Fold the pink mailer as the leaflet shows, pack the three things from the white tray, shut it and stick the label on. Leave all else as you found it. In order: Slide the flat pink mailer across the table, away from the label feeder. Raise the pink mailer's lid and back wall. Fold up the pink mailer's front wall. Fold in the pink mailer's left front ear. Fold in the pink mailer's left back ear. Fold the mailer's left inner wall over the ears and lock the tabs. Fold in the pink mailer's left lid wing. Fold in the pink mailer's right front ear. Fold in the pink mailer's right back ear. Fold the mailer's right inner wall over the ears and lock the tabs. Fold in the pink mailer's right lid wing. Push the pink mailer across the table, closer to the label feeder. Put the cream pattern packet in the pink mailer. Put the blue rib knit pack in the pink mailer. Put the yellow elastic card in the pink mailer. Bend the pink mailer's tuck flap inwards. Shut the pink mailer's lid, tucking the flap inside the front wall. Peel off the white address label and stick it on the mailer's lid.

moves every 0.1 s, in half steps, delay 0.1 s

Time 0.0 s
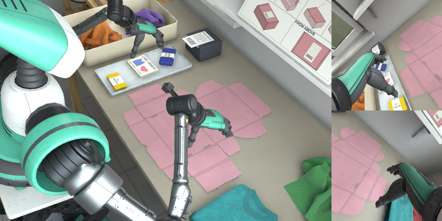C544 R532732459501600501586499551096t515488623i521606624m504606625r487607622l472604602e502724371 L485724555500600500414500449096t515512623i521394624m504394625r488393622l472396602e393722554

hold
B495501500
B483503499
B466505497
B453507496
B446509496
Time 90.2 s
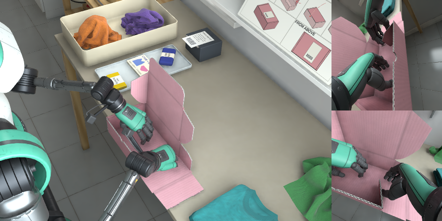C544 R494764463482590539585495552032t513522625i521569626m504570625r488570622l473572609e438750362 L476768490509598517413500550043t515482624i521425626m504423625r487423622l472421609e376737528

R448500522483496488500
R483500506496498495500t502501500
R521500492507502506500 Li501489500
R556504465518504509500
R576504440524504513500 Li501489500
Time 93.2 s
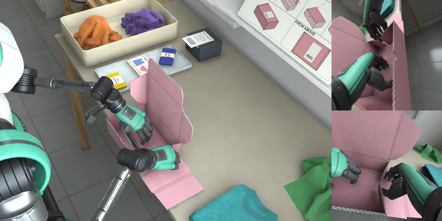C544 R498763461494591542593491535030t515524625i522569626m504570625r488570622l473572609e437751363 L476768490509598517413500550044t515482624i521424625m504423625r487423622l472421609e376737528

R519488432516494515500t500491500i500510500m500509500r500510500l500509500
R486492438525500510500l500507500
R461496436532506507500
R446498441537512505500i500501500
R446500450536514501500 Li502487500
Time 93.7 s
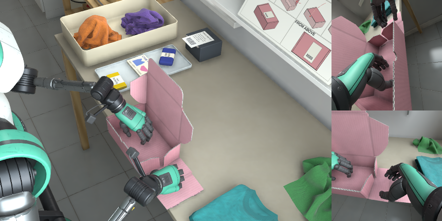C544 R497759441483579559593494536048t515515625i521579626m504579625r488580622l473582609e429745346 L476768490509598517413500550043t515482624i521424625m504423625r487423622l472421609e376737528

R466502470522510501500e414488481
hold
R503502501
Li502488501
hold
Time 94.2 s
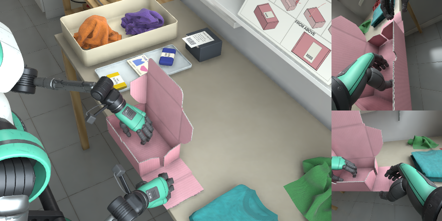C544 R491759436486571570595489530049t515515625i521579626m504579625r488580622l473582609e411743341 L476768490509598517413500550044t515482624i521423625m504423625r487423622l472421609e376737528

Li502488502
R518500514493496499500t500503500i500499500r500497500l500497500
R543500535479488497500t501511499i500495500m500498500
R565500554469482495500t500503500i500498500m500499500
R574500558464480495500t501510498i500494499m500496499
R574498558464482495500t500496500i500500499m500498500
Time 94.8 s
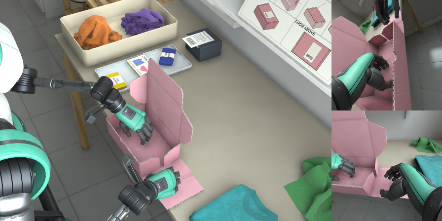C544 R498759442483579559592492538040t515521624i521576626m504578625r488577622l473579609e427745345 L476768490509598517413500550044t515482624i521424626m504423625r487423622l472421609e376737528

R571496557467482496500i500501500m500499500
R564498552473484495500
R554498541480490496500
R540512530488494497500
R527538520
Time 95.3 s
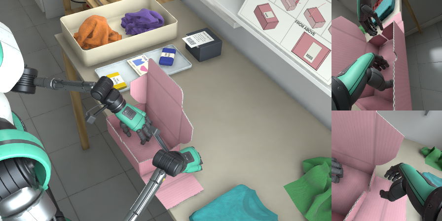C544 R514758455479592534585500552043t515518624i521577625m504576625r488577622l473579609e454741361 L476768490509598517413500550043t515482624i521424626m504423625r487423622l472421609e376737528

R515548508
R499540498
R492522493 Li502487500
R489510492500502500500 L497520499503502505500
R489506492500504500500 L496520500
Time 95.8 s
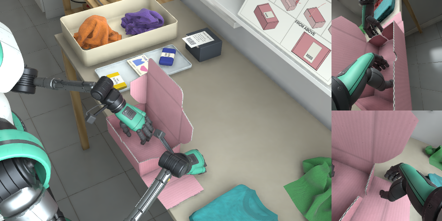C544 R516766457480593532585500553043t515518624i521577626m504576625r488578621l473579609e454742363 L476768490509598517413500550043t515482624i521424626m504423625r487423622l472421609e376737528

R489506492501504502500r499498500 L495520498503504505500
R491506491499504503500 L494520496
R489506490499504503500 L494520496501504506500
R489506490499504503500r499498500 L493520494501504506500i503490501
R487506491m500496500r500497500 L493520494i503491501
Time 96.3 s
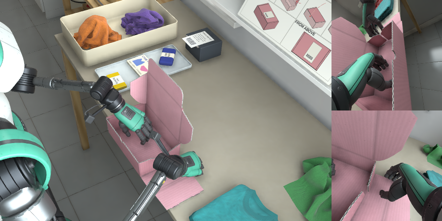C544 R514766455481593533586500551045t515518624i521577626m504579626r488578621l473579609e452743361 L475768490510598517415500552045t515482624i520421625m504423625r487423622l472421609e376737528

R487490491499502503500 L494520496503504507500i504492501
R489464492m500494499r500496500 Li504493501
R487452491504502503500t500497500i500503500m500497499r500499500l500503500
R480466485506504504500m500502500 Li503494501
R465490472513506505500t500497500m500504500r500503500
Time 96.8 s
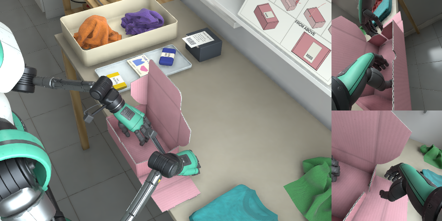C544 R511760453481592534587500549043t515517624i521577626m504575625r487576622l473580609e451742358 L475768490510598517416500554045t515482624i521421625m504423625r487423622l472421609e375736528

R450500459524510504500r500503500 L496520497i503495501
R439502449530514503500 Li502496501
R433502447534516506500 L495520498
R432502446536516505500 Li502496501
R432504446536516505500e354482453 Li502497501
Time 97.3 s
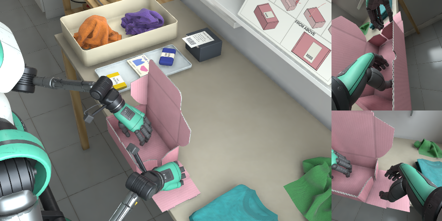C544 R498759443483583554592493539049t515515624i521579625m504579625r487580622l473582609e431743343 L475768489510598517416500554045t515482624i521421625m504423625r487423622l472421609e375736528

R447504457527514505500
R475504479 Li502498501
R496502495505502502500
Li503499501
Li503499501
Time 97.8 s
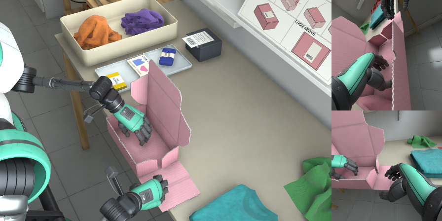C544 R487759434487571570595489529049t515515624i521579625m504579625r487580622l473582609e408739337 L475768489510598517416500554045t515482624i521421626m504423625r487423622l472421609e375736528

Li503499501
R489508490506500499500
R463518469523500498500 Li502500500
R452528459534502497500 Li502500500
R462536462533504500500e469438453 Li502500500
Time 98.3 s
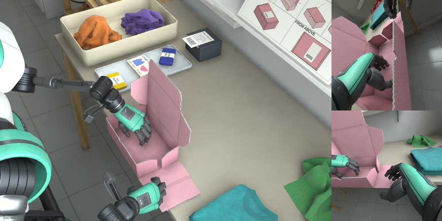C544 R485760433487568572595488528049t515515624i521579625m504579625r487580622l473582609e403735333 L475768489510598517416500554044t515482624i521422626m504423625r487423622l472421609e376736528

R479544470527504501500e459486502 Li502501500
R491560480525502502500e437538558
R497578493525500502500 Li502502500
R511568510521500501500
R536538525511500499500
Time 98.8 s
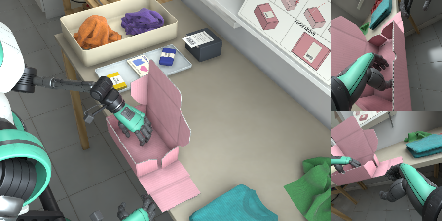C544 R478771425489547588596481522049t515515624i521579625m504579625r487580622l473582609e390735338 L475768489510598517416500554044t515482624i521422625m504423625r487423622l472421609e376736528

R544502523501506493500 Li502503501
R531476510499514483500
R519460498497510475500t500494500i500508500m500506500r500506500l500506500 Li502503501
R519452489495496471500t500493500i500511499m500507500r500507500l500507500
R521454488493482470500i500512499 Li502504500
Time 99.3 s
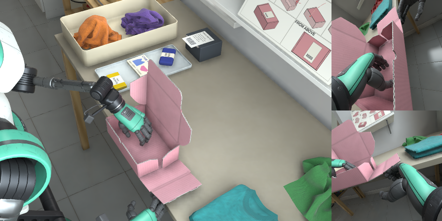C544 R485775429497541591595472515049t515514624i521578626m504579625r487580622l473582609e390742347 L475768489510598517416500554044t515482624i521423626m504423625r487423622l472421609e376736528

R519460489492478468500i500508499m500503500
R515466495491476467500i500505500r500503500
R513468499491474467500 Li502504500
R511472499490474469500i500501500e545504483 Li502504500
R511474499491474471500i500499500 Li502505500
